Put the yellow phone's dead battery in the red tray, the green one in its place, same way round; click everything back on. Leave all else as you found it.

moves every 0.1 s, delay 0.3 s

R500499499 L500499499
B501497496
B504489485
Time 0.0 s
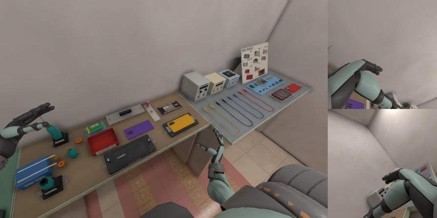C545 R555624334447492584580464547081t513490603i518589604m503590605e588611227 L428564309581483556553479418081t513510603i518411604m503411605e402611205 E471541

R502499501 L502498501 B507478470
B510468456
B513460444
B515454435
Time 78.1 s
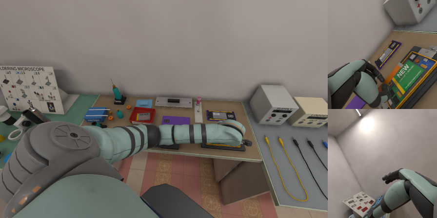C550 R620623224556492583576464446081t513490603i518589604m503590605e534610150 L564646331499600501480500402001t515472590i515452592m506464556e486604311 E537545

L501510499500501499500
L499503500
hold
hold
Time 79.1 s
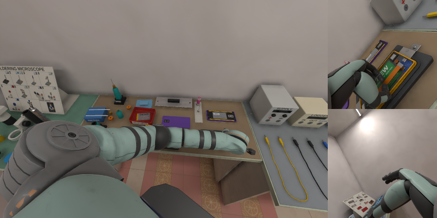C550 R620623224555492583576464446081t513490603i518589604m503590605e534610150 L570658330500600500478500402001t515472590i515452592m506464556e490604309 E537545

hold
L499499499500497500500
L499500499500495500500
L499501499500495500500
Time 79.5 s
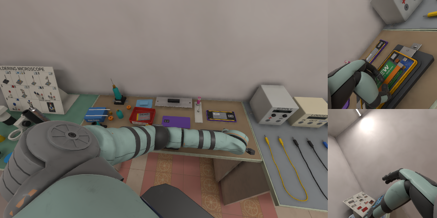C550 R620623224555492583576464446081t513490603i518589604m503590605e534610150 L569658330500600500478500402001t515472590i515452592m506464556e490604309 E537545

L499502499500496500500
hold
hold
Lt501497499i501504498m500499500
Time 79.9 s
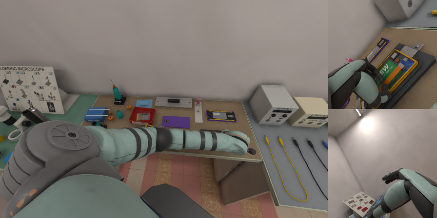C550 R620623224555492583576464446081t513490603i518589604m503590605e534610150 L569658330500600500485500401001t514472590i515452592m506464556e491604307 E537545

hold
Lt501498499i501503498
Lt500499500i500501500m500501500
Lt500501500i500499500m500501500
hold
Lt500503500i500497500
Li499497500
Lt500504501i499497500
Lt500502501i499497501
hold
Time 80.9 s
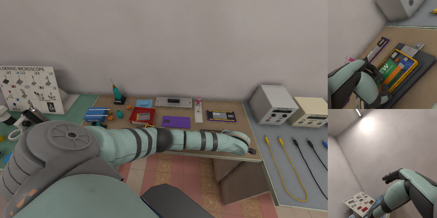C550 R620623224555492583576464446081t513490603i518589604m503590605e534610150 L569659330499600500486500401004t515474590i516451591m506464555e492604307 E537545

Lt500502501
hold
L499498499
L499496499
L499494500
L499494500t500499500i500499500m500500502
L499495500m500500504
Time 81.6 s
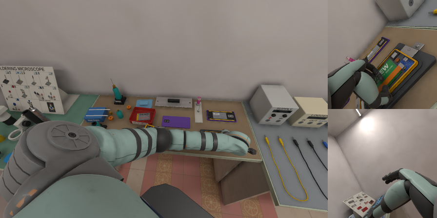C550 R620623224555492583576464446081t513490603i518589604m503590605e534610150 L569658329500600500486500401007t515476591i515448592m506464555e491604307 E537545

Lt500498500m500500505
Lm500500504
hold
Lt500498500i500503500m499500502
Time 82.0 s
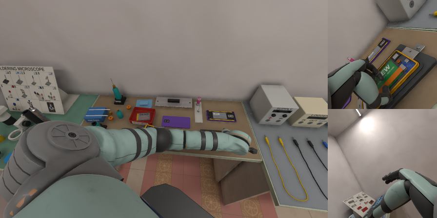C550 R620623224555492583576464446081t513490603i518589604m503590605e534610150 L569657330500600500486500401007t515475591i515447592m506464559e491604307 E537545

L502499498t500496500i501505500
L505499497i501505500
L504499498t500497500i501505500
Lt500497500i500505500
Lt500497500i500505500
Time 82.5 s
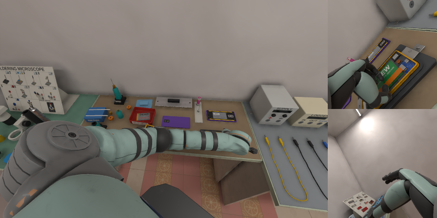C550 R620623224555492583576464446081t513490603i518589604m503590605e534610150 L570657329500600500486500401002t515472591i515450592m505464562e493604306 E537545

Lt500497499i500504499
L499501500t500496499
L499503500t500496500
L499504500t500496500
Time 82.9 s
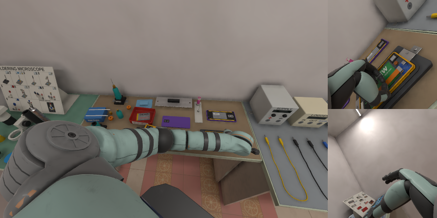C550 R620623224555492583576464446081t513490603i518589604m503590605e534610150 L571657329500600500486500401000t515468591i516456592m505464562e493604306 E537545

L499505499t500500499i500502499
L499507500t501498498i501504498m500500498
L499509500m501500497e501498501
L499510499
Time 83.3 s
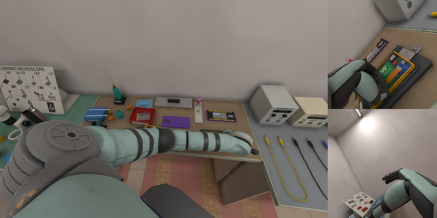C550 R620623224555492583576464446081t513490603i518589604m503590605e534610150 L572658329500600500486500401000t515466590i516456591m505464562e494604306 E537545

L499512499m500500497
hold
hold
Lm500500497
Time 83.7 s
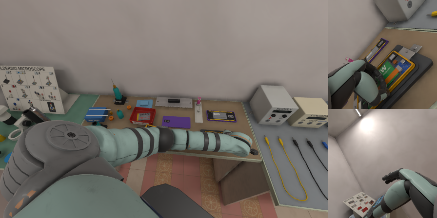C549 R620623224555492583576464446081t513490603i518589604m503590605e535610151 L572659330501600501486501401000t515466588i517457589m506464559e495603307 E537545

hold
Li500503501
L499507499t500500501i499500502m500500501
L499503499t500504502i499494503m500500505
L499498499t500507502i498490503m500500504
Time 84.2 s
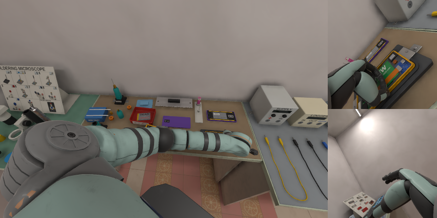C549 R620623224555492583576464446081t513490603i518589604m503590605e535610151 L572659330501600501486501401000t515466588i517457589m505464555e495603307 E537545

L499492499t500508502i498490503m500500503
L499486500i498491502m500500502
L498483500i500497501m500500502
L498488499m500500502
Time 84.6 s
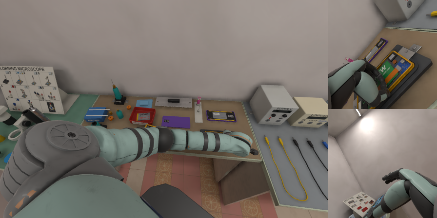C550 R619623224555492583576464446081t513490603i518589604m503590605e534610150 L571658329500600500486500401000t515471590i515451591m505464559e493603307 E537545

Li500501500
Lm500499501
Lt500499500
L498497500t500503500i500497499
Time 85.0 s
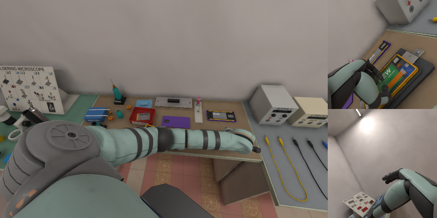C550 R620623224555492583576464446081t513490603i518589604m503590605e534610150 L571654329500600500486500401007t515474590i515446592m505464561e493604307 E537545

L494489501500501498500t499509501i499492499
L488479502499501497500t498513501i498487500e483504509
L478472503499501495500t498515504i498484504e472507512
L467472505498502493500t499516508i499482510
L457479507498503492500t500513509i500488509
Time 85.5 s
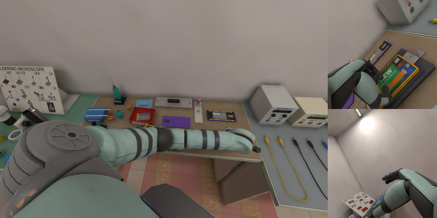C550 R619623224555492583576464446081t513490603i518589604m503590605e534610150 L570651329501600500485500401015t514480591i514442591m505463562e489605309 E537545

L450488508498503492500i500494505
L447495509498503492500e436502512
L447499510498503492500e433494512
L447500509498503492500e431489508
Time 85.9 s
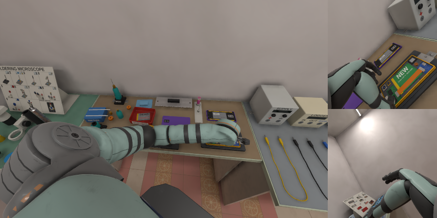C550 R620623224555492583576464446081t513490603i518589604m503590605e534610150 L555641332512599497481499402043t513498600i513422601m505463562e467609314 E537545

L447500509497503491500
L447500509497503492500
L447500509498503492500
L447500508498503492500e437464493
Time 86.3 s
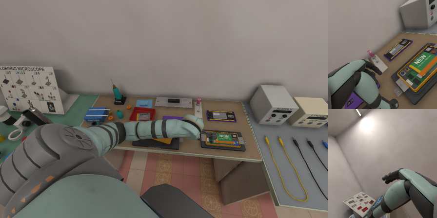C550 R620623224555492583576464446081t513490603i518589604m503590605e535610150 L533640336525597493476499403045t513500601i512422602m505463562e438605317 E537545

L448500508498503492500e442458491
L449501509498503491500e449456487
L451504509498503491500
L458512507498503492500
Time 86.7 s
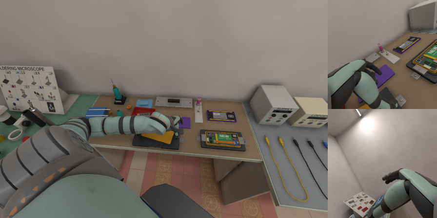C550 R620623224555492583576464446081t513490603i518589604m503590605e535610150 L510640340536592489472499404045t513500601i512422602m505463562e410590314 E537545

L467520505498502493500
L478521503498501495500
L487517502499501497500
L494509501
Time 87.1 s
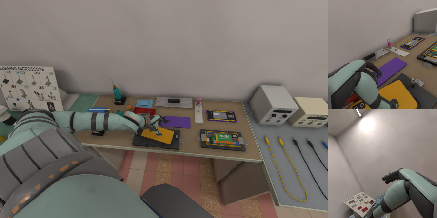C550 R620623224555492583576464446081t513490603i518589604m503590605e535610150 L490644343547587484467500406045t513500601i512422602m505463562e397577307 E537545

hold
hold
hold
hold
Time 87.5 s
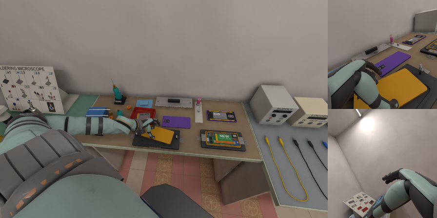C550 R620623224555492583576464446081t513490603i518589604m503590605e535610150 L485651344550585482466500406045t513500601i512422602m505463562e396578305 E537545

hold
L503499500
hold
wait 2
L500504499
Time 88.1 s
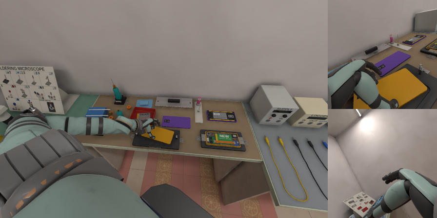C550 R620623224555492583576464446081t513490603i518589604m503590605e535610150 L486651344550585482466500406045t513500601i512422602m505463562e396579305 E537545

L500510499500500499500
L500510500
L501507499
L501505499
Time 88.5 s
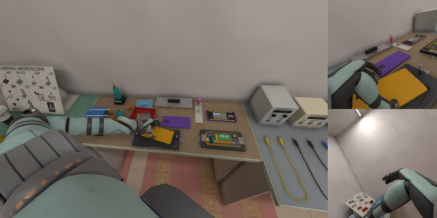C550 R620623224555492583576464446081t513490603i518589604m503590605e535610150 L485653344550585482466500406045t513500601i512422602m505463562e396581304 E537545

L500504500
L500502500
Lt499500500
hold
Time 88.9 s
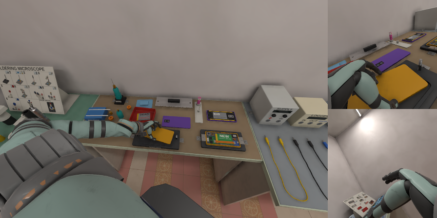C550 R620623224555492583576464446081t513490603i518589604m503590605e535610150 L486656344551584482466501406045t513500601i513422602m505463562e397583304 E537545

hold
Lt499496495i500505494
Lt499495494
Lt499494494i500502498
Lt499496501i500506502
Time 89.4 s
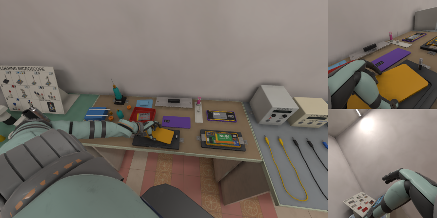C550 R620623224555492583576464446081t513490603i518589604m503590605e535610150 L486656344551584482466501406044t514499600i513422600m505463562e397583304 E537545

Lt500493503i501513503m500500498
Lt500490503i501518501m500500497
Lt501487501
Lt500486500m500500497
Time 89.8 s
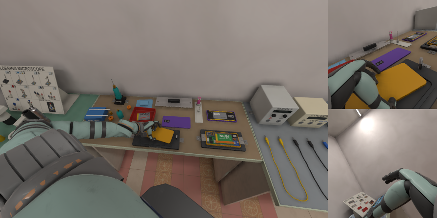C550 R620623224555492583576464446081t513490603i518589604m503590605e535610150 L486657344551584482466501406044t513499598i513421599m505463562e397583304 E537545

Lt499486499
Lm500500497
hold
L501498500
L501496500m500500498
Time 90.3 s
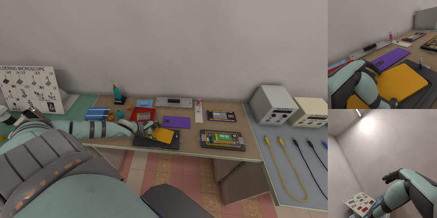C550 R620623224555492583576464446081t513490603i518589604m503590605e535610150 L485656344551584482466501406043t514498600i513421600m505463558e397583304 E537545

L501493500
L500489499
L500486499m500499498
L500488500
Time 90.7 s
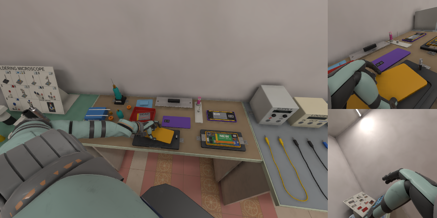C550 R620623224555492583576464446081t513490603i518589604m503590605e535610150 L486655344551584482466501406043t514497600i513421600m505463555e397582304 E537545

hold
L501498500
hold
hold
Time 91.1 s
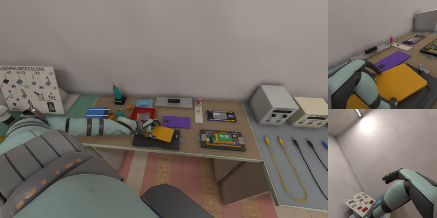C550 R620623224555492583576464446081t513490603i518589604m503590605e535610150 L485651344551584482466501406044t514497600i513421600m505462553e396580305 E537545

hold
hold
L500498500
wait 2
L500491499
L501482499
L507474499
L515471498500499500500e501488510
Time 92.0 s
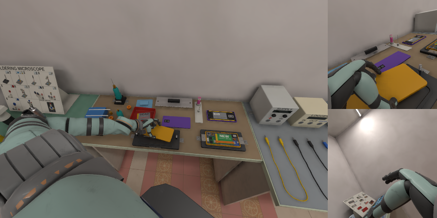C550 R620623224555492583576464446081t513490603i518589604m503590605e535610150 L485651344551584482466501406044t514497600i513421600m505462553e395578305 E537545

L529478496500498500500e510506511
L542488494500497500500e521526511
L548494494500497500500
L550497494500497500500
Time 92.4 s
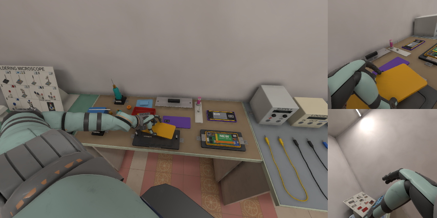C550 R620623224555492583576464446081t513490603i518589604m503590605e535610150 L490640343551584483467501405044t514497600i513421600m505462553e397576309 E537545

L550498493500497500500
L550498493500497500500
L549498493500496500500
L549498493500496500500e548529503
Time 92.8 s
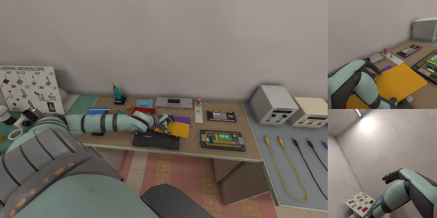C550 R620623224556492583576464446081t513490603i518589604m503590605e535610150 L511639341551585485472500404044t514497600i513421600m505462553e412593312 E537545

L549498493500497499500e549523502
L548499493500497499500e550520499
L549499493500496500500e552517497
L548500493500496500500e552513496
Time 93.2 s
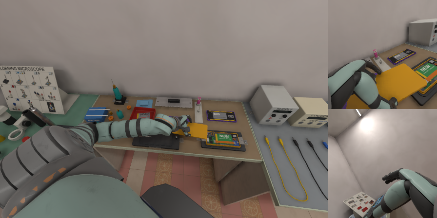C550 R620623224556492583576464446081t513490603i518589604m503590605e535610150 L533639338552585488477500403044t514497600i513421600m505462553e433606313 E537545

L546505493500497500500e549508494
L544512494500497500500e545505492
L535520495500497499500e536503491
L525525496e525503492
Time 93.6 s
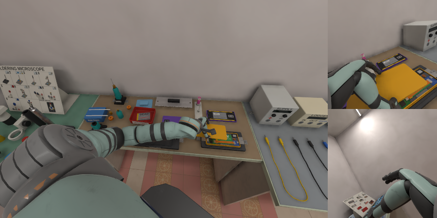C550 R620623224556492583576464446081t513490603i518589604m503590605e534610150 L554640335553584490482500402044t514497600i513421600m505462553e455612311 E537545

L514522498501499500500e516502494
L507517500500499500500e510501496
L502509500e504500498
hold
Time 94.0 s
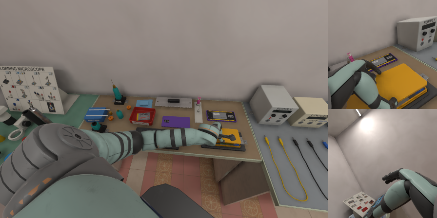C550 R620623224556492583576464446081t513490603i518589604m503590605e534610150 L568649333553584492486500401044t514497600i513421600m505462553e468613308 E537545

hold
L499498500
hold
hold
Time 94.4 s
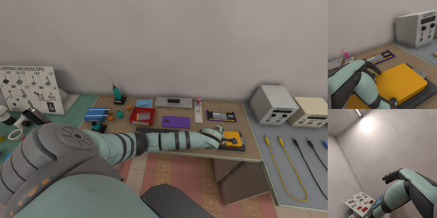C550 R620623224555492583576464446081t513490603i518589604m503590605e534610150 L570653333553584492486499401044t514497600i513421600m505462553e469613307 E537545

hold
L498498500
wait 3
L499502500
L500505500501499499500
L500504499
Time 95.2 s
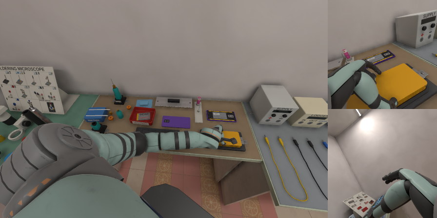C550 R620623224555492583576464446081t513490603i518589604m503590605e534610150 L570653333553584492486499401044t514497600i513421600m505462553e469613308 E537545

L499503499
L499502499
L499502500
hold
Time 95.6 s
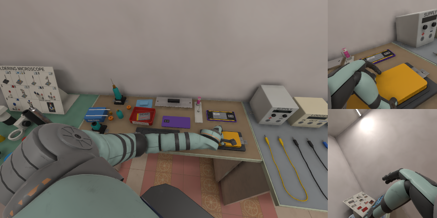C550 R620623224555492583576464446081t513490603i518589604m503590605e534610150 L570655333554584493487500401044t514497600i513421600m505462553e469614307 E537545

hold
hold
L500502500
L500503500
